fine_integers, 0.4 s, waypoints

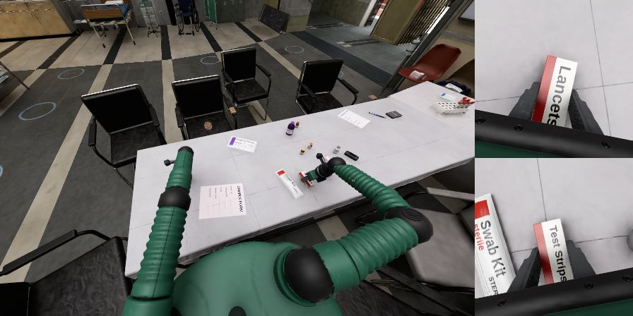R 422 -585 23, 31 1 -95, 2 -100 0, 40. L 681 126 22, 14 34 -93, 93 -37 0, 45. Base. Camera 105 -30 848, 58 -21 -79, -34 -94 0
42169,-58506,2319,-30988,-298,-4970,4027,68058,12617,2206,-24012,-16198,-4574,4547,0,0,0

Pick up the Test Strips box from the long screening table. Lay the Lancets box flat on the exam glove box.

42197,-58477,3613,-30994,-293,-4940,3087,68053,12694,3541,-24092,-16114,-4581,3663,1,0,0
